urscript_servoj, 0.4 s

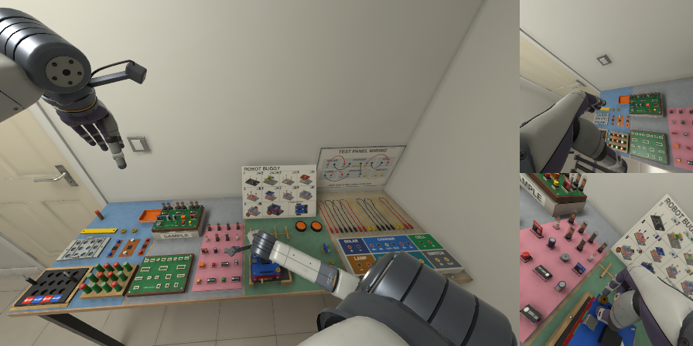R joints -2 31 -20 112 0 -74 53, 466 -285 91, -1 0 -100, 92 -40 0, 11, tips 15 28 124, 15 65 126, 7 44 69, -9 40 61, -21 39 55. L joints 107 12 -74 78 68 -96 61, 613 -8 589, 0 0 -100, -100 0 0, 96, tips 15 12 123, 21 -106 124, 4 -106 125, -13 -107 122, -28 -104 102. Torso joints 858. Base. Camera 120 -53 787, 65 -50 -57, -61 -80 0
servoj([-0.0369, 0.5474, -0.3412, 1.9539, -0.0052, -1.2977, 0.9276]) # right
rq_move(225) # right
set_thumb([0.015, 0.028, 0.124]) # right
set_index([0.015, 0.065, 0.126]) # right
set_middle([0.007, 0.044, 0.069]) # right
set_ring([-0.009, 0.040, 0.061]) # right
set_little([-0.021, 0.039, 0.055]) # right
servoj([1.8603, 0.2137, -1.2899, 1.3551, 1.1861, -1.6826, 1.0714]) # left
rq_move(0) # left
set_thumb([0.015, 0.012, 0.123]) # left
set_index([0.021, -0.106, 0.124]) # left
set_middle([0.004, -0.106, 0.125]) # left
set_ring([-0.013, -0.107, 0.122]) # left
set_little([-0.028, -0.104, 0.102]) # left
set_torso([0.858])
set_base([0.000, 0.000, 0.0000])

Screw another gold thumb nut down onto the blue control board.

servoj([0.0740, 0.9342, -0.5272, 1.8635, 0.7162, -0.7787, 0.1879]) # right
rq_move(249) # right
set_thumb([0.015, 0.035, 0.124]) # right
set_index([0.015, 0.058, 0.126]) # right
set_middle([0.006, 0.044, 0.074]) # right
set_ring([-0.009, 0.041, 0.066]) # right
set_little([-0.021, 0.039, 0.060]) # right
servoj([1.8602, 0.2148, -1.2897, 1.3538, 1.1865, -1.6821, 1.0695]) # left
set_base([0.000, 0.000, 0.0001])
